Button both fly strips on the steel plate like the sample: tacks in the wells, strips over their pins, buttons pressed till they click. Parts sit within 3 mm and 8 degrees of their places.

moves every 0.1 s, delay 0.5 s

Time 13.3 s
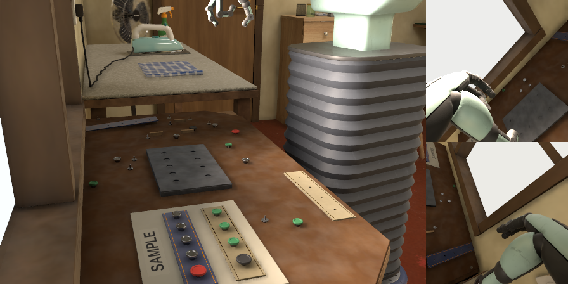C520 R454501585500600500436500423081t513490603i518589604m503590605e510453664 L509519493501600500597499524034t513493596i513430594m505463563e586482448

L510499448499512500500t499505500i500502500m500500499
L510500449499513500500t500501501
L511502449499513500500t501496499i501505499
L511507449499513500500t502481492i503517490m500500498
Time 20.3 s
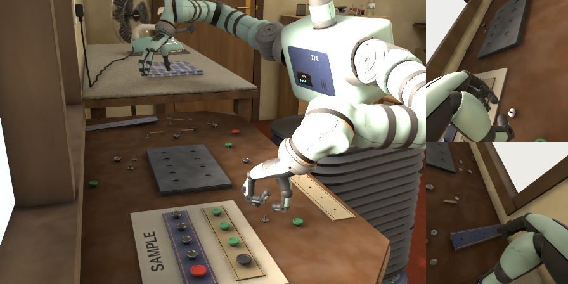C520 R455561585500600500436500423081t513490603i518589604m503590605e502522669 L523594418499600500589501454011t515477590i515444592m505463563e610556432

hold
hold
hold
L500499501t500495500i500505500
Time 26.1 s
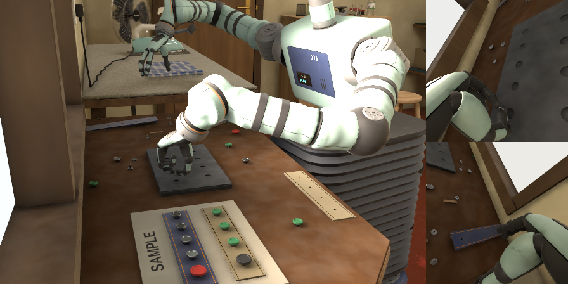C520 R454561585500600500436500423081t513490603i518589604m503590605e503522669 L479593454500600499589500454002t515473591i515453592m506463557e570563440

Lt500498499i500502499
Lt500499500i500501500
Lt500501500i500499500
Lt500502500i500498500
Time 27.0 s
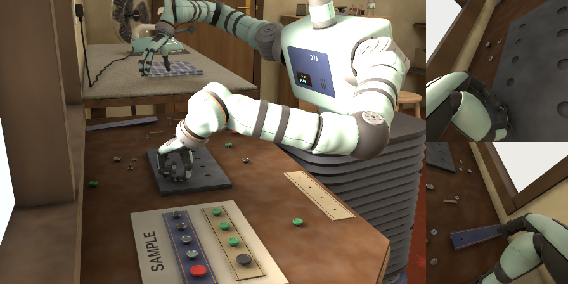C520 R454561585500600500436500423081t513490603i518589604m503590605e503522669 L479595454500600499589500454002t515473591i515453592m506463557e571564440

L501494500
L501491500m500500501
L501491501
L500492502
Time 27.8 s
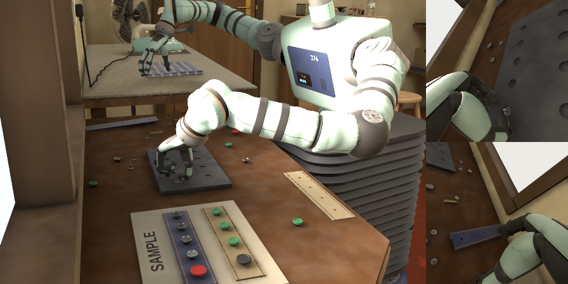C520 R454561585500600500436500423081t513490603i518589604m503590605e503522669 L479594454500600499589500454011t514477591i514444591m506463562e570563440

L466497528
L466502529
L470505526
L475507522
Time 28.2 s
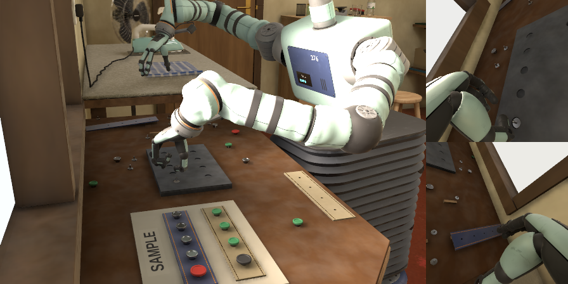C520 R455561585500600500436500423081t513490603i518589604m503590605e503522669 L475590457500600500589500453011t514477591i514444591m506463562e566561441

L482505516
L489503510
L496501504
hold
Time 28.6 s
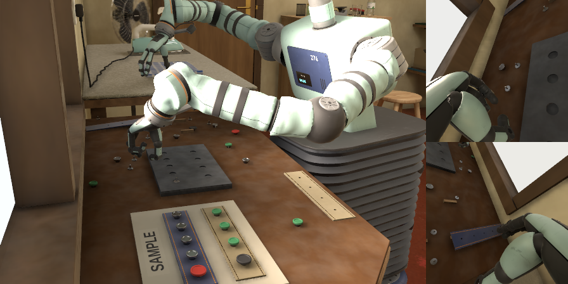C520 R454561585500600500436500423081t513490603i518589604m503590605e503522669 L458589470501600500588499453011t514477591i514444591m506463562e548559454

hold
hold
hold
Le498496499
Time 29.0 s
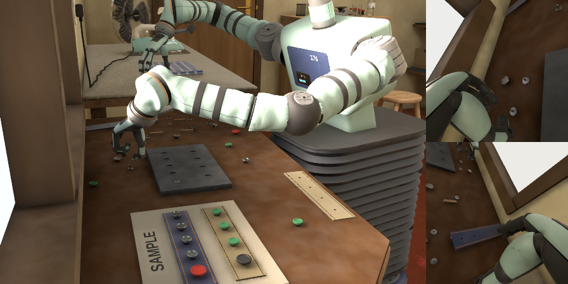C520 R454561585500600500436500423081t513490603i518589604m503590605e503521669 L451592476500600499588500453011t514477591i514444591m506463562e543559460

Le499486495
Le500478493
Le499474494
L502498500e498475497
Le497476500
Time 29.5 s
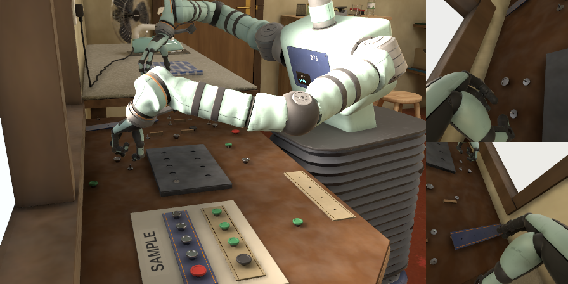C520 R454561585500600500436500423081t513490603i518589604m503590605e503521669 L451592476500600499589500453011t514477591i514444591m506463562e543559459

Le496477502
Le496478504
Le495479505
Le495485505
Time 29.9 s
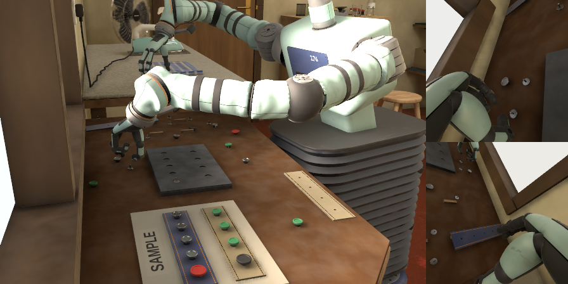C520 R454561585500600500436500423081t513490603i518589604m503590605e503522669 L451592476500600499589500454011t514477591i514444591m506463562e543548455

hold
hold
hold
L503507501501499500500
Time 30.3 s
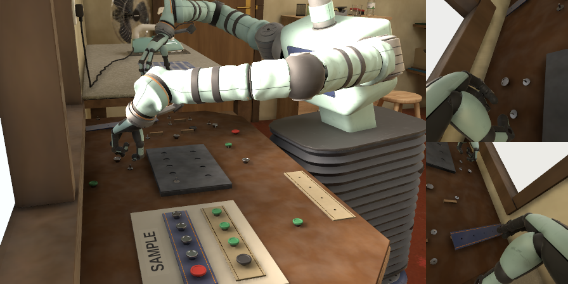C520 R454561585500600500436500423081t513490603i518589604m503590605e503521669 L451592476500600499589500454011t514477591i514444591m506463562e543537456

L503514503
L503514503
L502511502
L502507500
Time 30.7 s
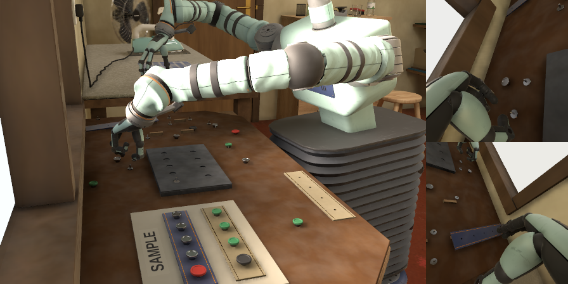C520 R454561585500600500436500423081t513490603i518589604m503590605e503522669 L451592476500600499589500454011t514477591i514444591m506463562e542535456

L502503500
L502500500
hold
hold
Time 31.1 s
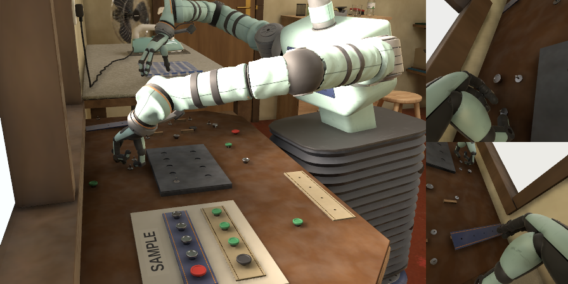C520 R454561585500600500436500423081t513490603i518589604m503590605e503522669 L451598477500600500589500454011t514477591i514444591m506463562e542538456

Lt500495500i500505501
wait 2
Li501505500
Li501505500
Lt500499500i500505500
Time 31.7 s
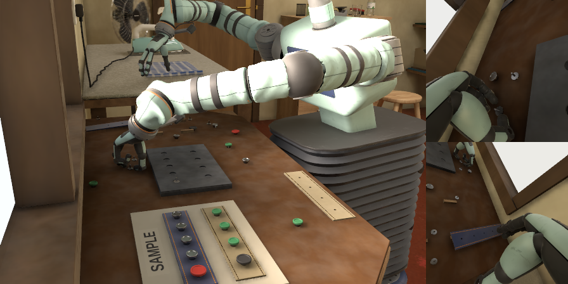C520 R454561585500600500436500423081t513490603i518589604m503590605e503522669 L451599477500600500589500454011t514477591i514444591m506463562e542539456

Lt500502500i500501500
Lt500500499i500502499
Lt501498498i501503498m500500497
hold
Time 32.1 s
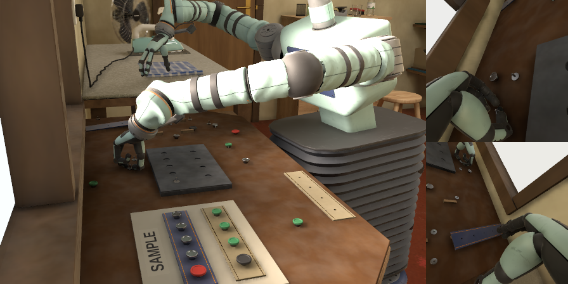C520 R454561585500600500436500423081t513490603i518589604m503590605e503522669 L451599477500600500589500454003t514472591i515450592m506463562e542539456

L502497500t501496499i501504499
L502493500m500500497
L502487500
L502482500t500496498i500504498m500500497
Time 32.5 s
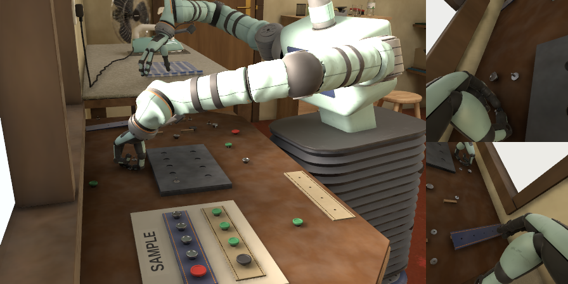C520 R454561585500600500436500423081t513490603i518589604m503590605e503522669 L451599477500600500589500454003t514473590i515452591m506463562e542539456

L507481498e503488498
L517481494
L529484490m500499498
L538488486
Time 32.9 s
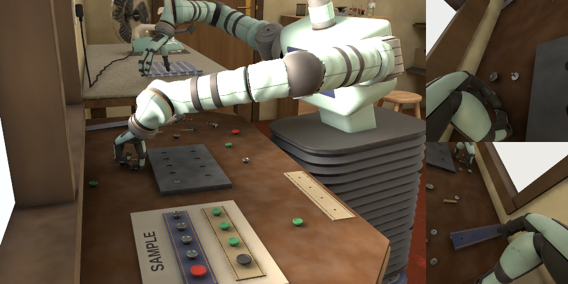C520 R454561585500600500436500423081t513490603i518589604m503590605e503522669 L451598477500600500589500454003t515473591i516452592m506463558e542538456

L543492484
L546495483
L547498483
L547499483
